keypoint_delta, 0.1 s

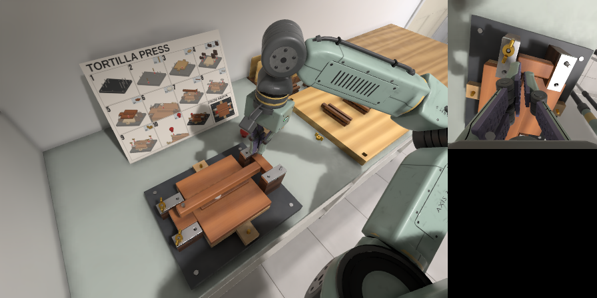R 100 412 345, 0 100 0, 75 0 -66, 3. Base. Camera 1444, 2 78 63, 100 -3 0

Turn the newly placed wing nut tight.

R500500501504500496497500502 B500500500
